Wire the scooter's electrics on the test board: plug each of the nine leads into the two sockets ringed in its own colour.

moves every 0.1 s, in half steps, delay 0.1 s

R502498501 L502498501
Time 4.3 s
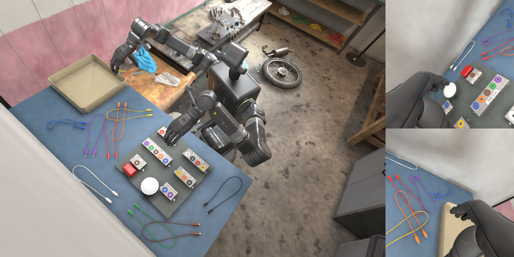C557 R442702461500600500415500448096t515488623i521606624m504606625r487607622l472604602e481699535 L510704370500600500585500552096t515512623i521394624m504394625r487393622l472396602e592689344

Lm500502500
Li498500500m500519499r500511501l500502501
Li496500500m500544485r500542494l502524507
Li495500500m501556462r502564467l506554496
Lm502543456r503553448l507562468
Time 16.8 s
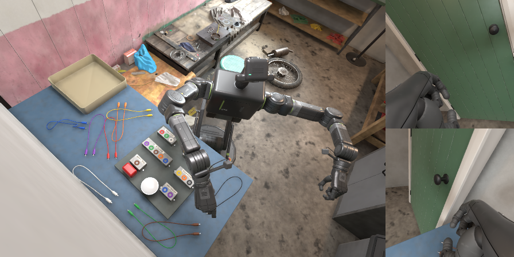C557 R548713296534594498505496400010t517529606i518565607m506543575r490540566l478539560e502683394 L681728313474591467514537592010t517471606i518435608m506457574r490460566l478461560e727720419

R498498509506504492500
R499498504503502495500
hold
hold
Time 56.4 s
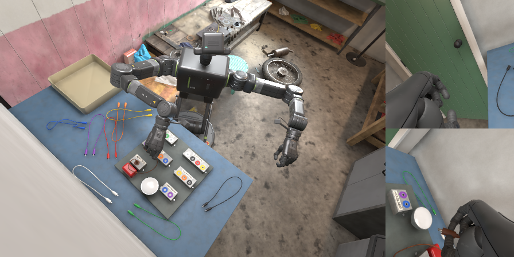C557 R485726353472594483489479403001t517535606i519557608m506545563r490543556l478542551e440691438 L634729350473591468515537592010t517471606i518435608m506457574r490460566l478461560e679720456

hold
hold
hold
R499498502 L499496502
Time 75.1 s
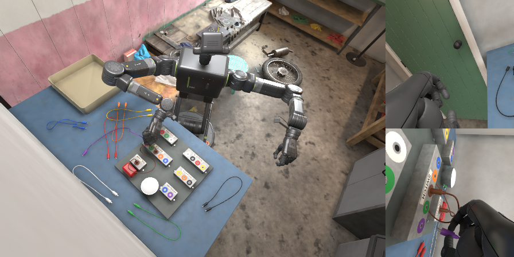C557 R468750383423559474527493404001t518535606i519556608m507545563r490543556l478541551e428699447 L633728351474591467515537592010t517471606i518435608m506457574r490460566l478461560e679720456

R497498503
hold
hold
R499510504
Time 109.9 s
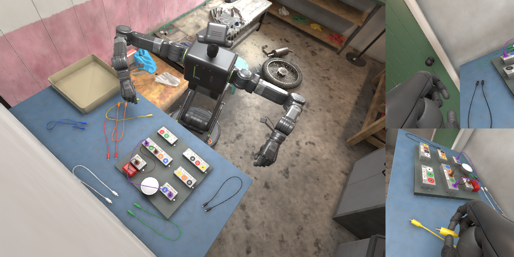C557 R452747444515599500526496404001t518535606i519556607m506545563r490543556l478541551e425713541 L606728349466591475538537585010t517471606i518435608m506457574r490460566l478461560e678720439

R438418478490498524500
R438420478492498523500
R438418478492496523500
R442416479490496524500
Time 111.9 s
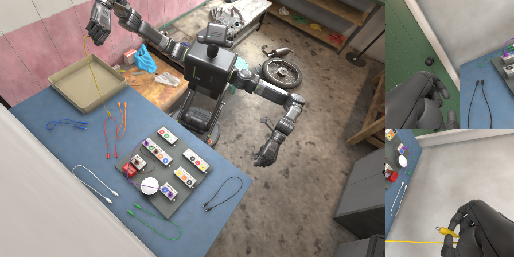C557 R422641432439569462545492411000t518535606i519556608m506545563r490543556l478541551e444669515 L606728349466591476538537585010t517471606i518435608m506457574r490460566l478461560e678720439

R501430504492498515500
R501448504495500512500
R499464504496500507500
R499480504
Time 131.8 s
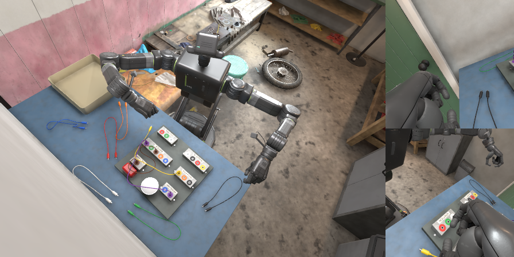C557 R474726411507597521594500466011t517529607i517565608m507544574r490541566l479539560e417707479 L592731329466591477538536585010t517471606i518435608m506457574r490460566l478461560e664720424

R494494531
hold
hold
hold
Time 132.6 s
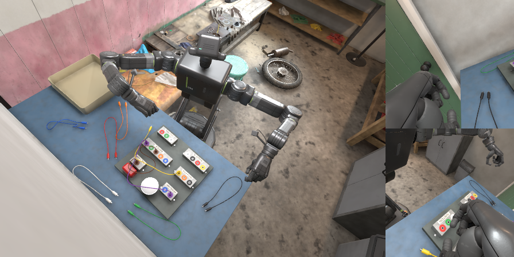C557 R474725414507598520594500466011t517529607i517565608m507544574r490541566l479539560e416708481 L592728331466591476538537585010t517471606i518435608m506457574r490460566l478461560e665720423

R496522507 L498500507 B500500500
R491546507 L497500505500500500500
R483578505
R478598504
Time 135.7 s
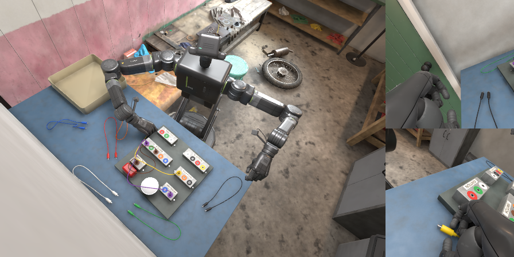C557 R472775414507598520595499468011t517529607i518564608m507544574r490541566l479539560e413728486 L592728332466591475538537585010t517471606i518435608m506457574r490460566l478461560e665720424

R491510507
R493508506
hold
hold
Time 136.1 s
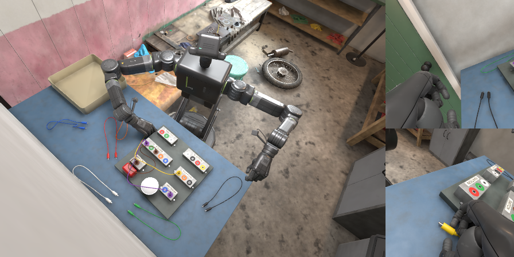C557 R471777415507598520595500468011t517529607i517565608m507544574r490541566l479539560e413729487 L593728331466591475538537585010t517471606i518435608m506457574r490460566l478461560e665720424

hold
R499504504
R499506504
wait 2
R499502502t500505500i501495500
R499498502
Ri501495500
Ri500495500
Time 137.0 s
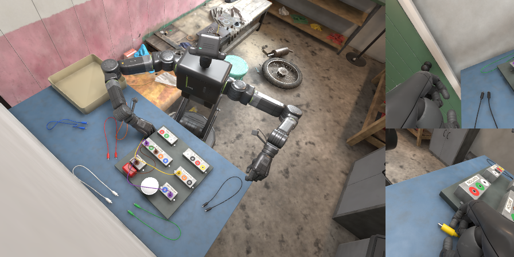C557 R471777415507598520595500468006t517532606i518562608m507544574r490541566l479539560e413729487 L593728331466591475538537585010t517471606i518435608m506457574r490460566l478461560e665720424

Rt500501500i500495500
R497500505t500501500i500495500
R497496505t500498499i500499499
R499488504t501502498i501497497m500500499r500500499l500500499
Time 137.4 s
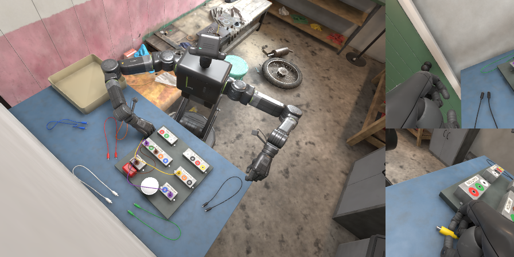C557 R471776415507598520595500468002t517534607i518558608m507544574r490541566l479539560e413729487 L593728331466591475538537585010t517471606i518435608m506457574r490460566l478461560e665720424

R499476504498500501500t501505497i501495496m500500497r500500497l500500497
R499464504496500501500t501508497i502493496l501500497
R497442505488498501500i501494498m500500497r500500497
R500422506484498502500t499499502i499502503m500500503r500500502l500500502e507468471
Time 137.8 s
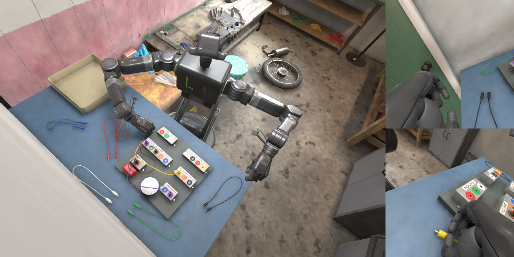C557 R471771415507598518595500468000t518537604i519553605m507544571r490541564l479539557e413727488 L593728331466591475538537585010t517471606i518435608m506457574r490460566l478461560e665720424

R499444504488498501500t499500503i499500503
Rt499501502
R497502503t500504501
R499502504500500500500t500500501i500503500 L497500505
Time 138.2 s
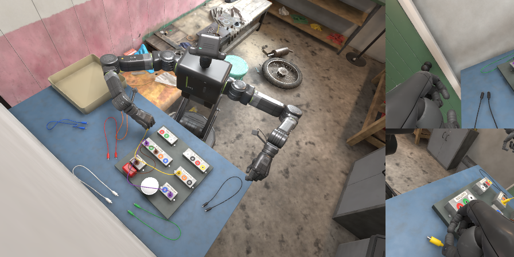C557 R471760415505599510595498469000t517538606i519552608m507544574r490540565l479539559e412723490 L593728332466591475538537585010t517471606i518435608m506457574r490460566l478461560e665720424

R501486504t500494501i499509500
R501466504502500499500t500489500i498512500
R492438502510498497500
R482416501519498495500
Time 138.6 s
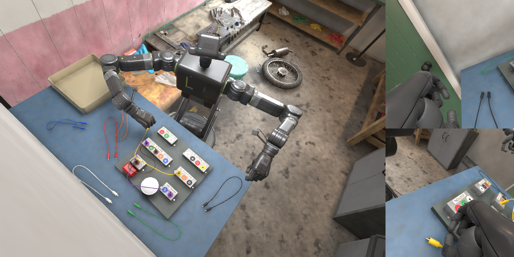C557 R471757415505599511595498469002t517535607i518560608m507544574r490541566l478539559e412722489 L593728332466591475538537585010t517471606i518435608m506457574r490460566l478461560e666720424

R475456501525498493500i500502500 L497500503500500500500
R476532503529498492500e524506429
R482580503525498493500 L495500505
R490584503517498495500
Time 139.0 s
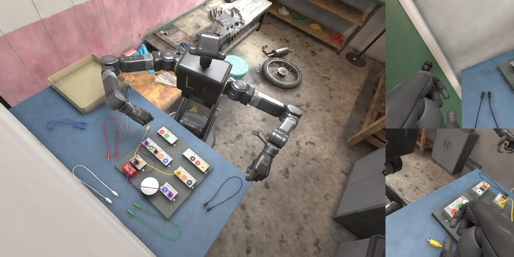C557 R467749415509596528595499470011t517529607i518565608m507544574r490541566l478539559e414719483 L593728331466591475538538585010t517471606i518435608m506457574r490460566l478461560e666720424

R497566503512498497500
R499546504
R499524504502500499500
hold
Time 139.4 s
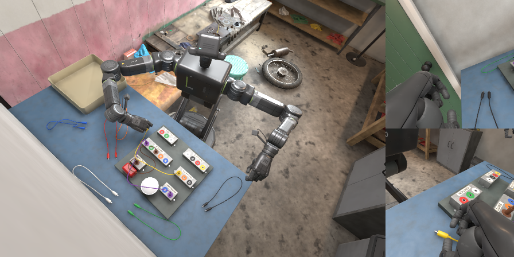C557 R466763415511592537596500471011t517529607i518565608m507544574r490541566l478539559e415725481 L593728331466591475538538585010t517471606i518435608m506457574r490460566l478461560e666720424

hold
R499482502496502501500
R499462504493504504500
R500438506483508507500e507464479
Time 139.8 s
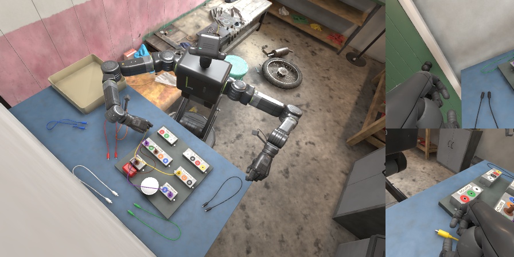C557 R466764415511592537596500471011t517529607i518565608m507544574r490541566l478539559e415725481 L593728332466591475538538585010t517471606i518435608m506457574r490460566l478461560e666720424

R500428508476512511500
R499428513472514512500
R500442516470514512500
R502474520471514514500
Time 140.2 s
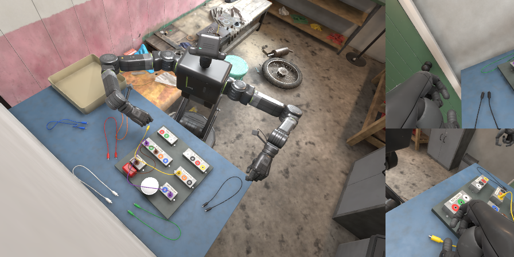C557 R467749416506597521593502464011t517529607i518565608m507544574r490541566l478539559e413718488 L593728332466591475538538585010t517471606i518435608m506457574r490460566l478461560e666720424

R503510524473514514500
R503544526472514512500
R503564524472514512500
R503570520474512511500e497512513
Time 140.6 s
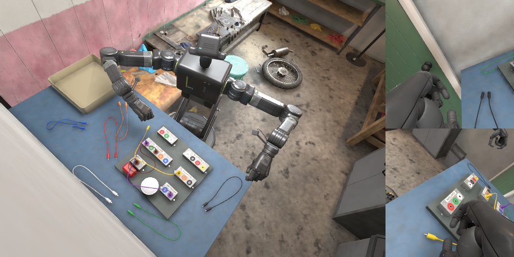C557 R467749419498600500589502454011t517529607i518565608m507544574r490541566l478539559e410718500 L593728332466591475538538585010t517471606i518435608m506457574r490460566l478461560e666720424

R502560516477510508500e500510500
R501544510485508506500
R498534507492504502500
R497518505
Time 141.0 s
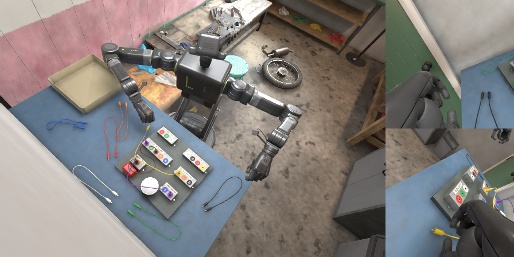C557 R468761421490598485584500446011t517529607i518565608m507544574r490541566l478539559e410721511 L593728332466591475538538585010t517471606i518435608m506457574r490460566l478461560e666719424

R497508505498500501500
hold
hold
hold
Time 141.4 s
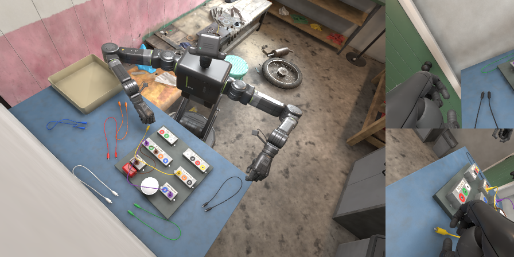C557 R468763421489598483584500446011t517529607i518565608m507544574r490541566l478539559e410722512 L593728331466591475538538585010t517471606i518435608m506457574r490460566l478461560e666719424

hold
R495500504
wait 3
R499510496
R502516485
R505520480
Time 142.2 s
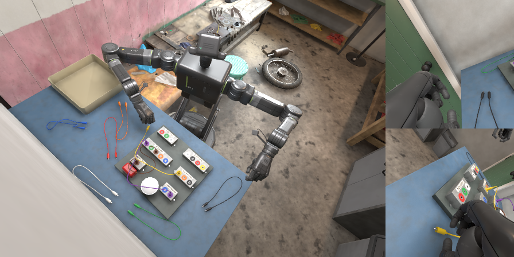C557 R468763421489598483584500446011t517529607i518565608m507544574r490541566l478539559e410722511 L593728332466591475538538585010t517471606i518435608m506457574r490460566l478461560e666719424

R505520482502500499500
R502528491
R499536498
R497536503
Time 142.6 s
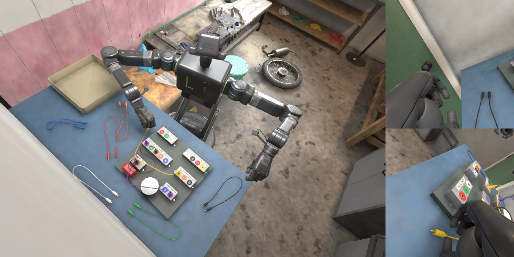C557 R469768416489598485584501446011t517529607i518565608m507544574r490541566l478539559e410723506 L593728331466591475538538585010t517471606i518435608m506457574r490460566l478461560e666719424

R497530505
R497524505
R497516503
R497510503
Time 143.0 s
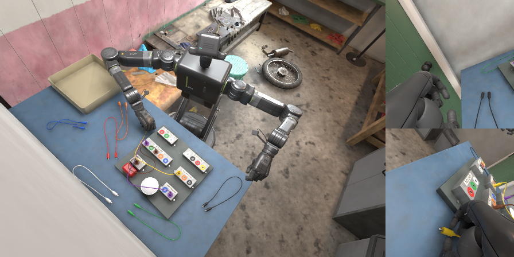C557 R469774416490598484584500446011t517529607i518565608m507544574r490541566l478539559e410725506 L593728332466591475538538585010t517471606i518435608m506457574r490460566l478461560e666719424

hold
hold
hold
R496496501510494493500
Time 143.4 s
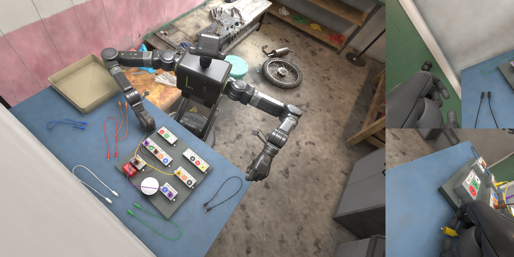C557 R469775416489598484584500446011t517529607i518565608m507544574r490541566l478539559e410726506 L593728331466591475538538585010t517471606i518435608m506457574r490460566l478461560e666719424

R496490499523488487500
R497488497529484486500
R497488497529484486500
R498488499527486486500e515496406
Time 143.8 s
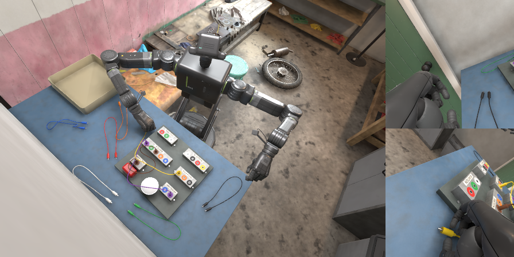C557 R469774416496600495587501451011t517529607i518565608m507544574r490541566l478539559e410726500 L593728332466591475538538585010t517471606i518435608m506457574r490460566l478461560e666719424

R498488499527486486500
R498488499529484486500
R498488499529484486500
R498492499529486486500
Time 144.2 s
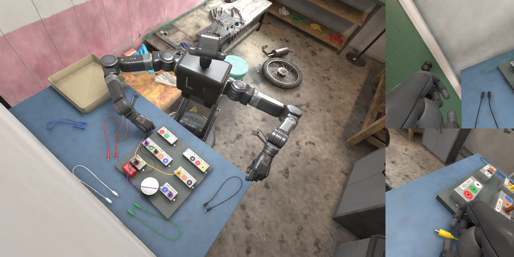C557 R470770416506598519593502462011t517529607i518565608m507544574r490541566l478539559e412726490 L593728331466591475538538585010t517471606i518435608m506457574r490460566l478461560e666720424

R499496498525488487500 L495500505
R500512500516490491500
R499530502
R497538505
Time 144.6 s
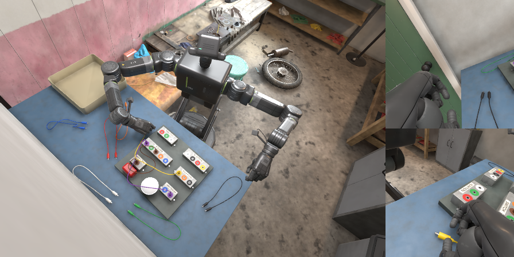C557 R470769415512592537596499471011t517529607i518565608m507544574r490541566l478539559e415727480 L593728331466591475538538585010t517471606i518435608m506457574r490460566l478461560e666720424

R497532505
R497524505e518504460
R497516503
hold
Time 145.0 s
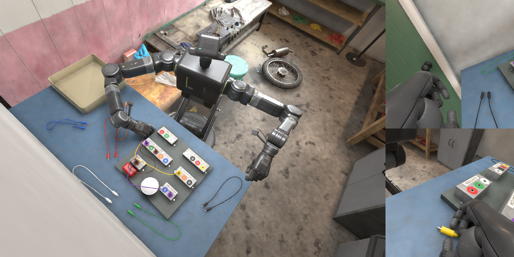C557 R470776416512592537596499472011t517529607i518565608m507544574r490541566l478539559e415730480 L593728332466591475538538585010t517471606i518435608m506457574r490460566l478461560e666720424

hold
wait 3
R501502504
hold
hold
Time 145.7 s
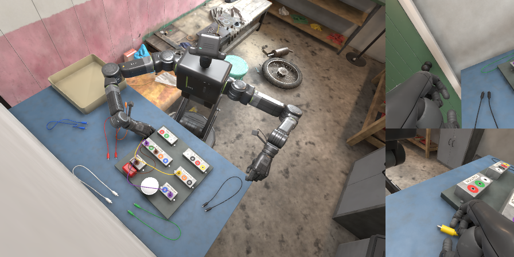C557 R470776416512592537596499472011t518529607i518565608m507544574r490541566l478539559e416729480 L593728332466591475538538585010t517471606i518435608m506457574r490460566l478461560e666719424

hold
Rt500505500i500495500
R499500502
Ri501495500
Rt500502500i501495500
Rt500501500i501495500
